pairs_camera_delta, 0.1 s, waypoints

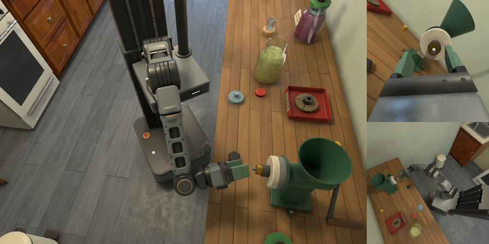R 186 148 752, 97 -23 -2, -1 2 -100, 70. Base. Camera 890, -5 -54 -84

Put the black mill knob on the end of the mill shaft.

position x=-15 y=-8 z=+19 rotation rx=-6.1 ry=-9.5 rz=+7.3 | base forward=+0 left=+0 turn_left=+0.0
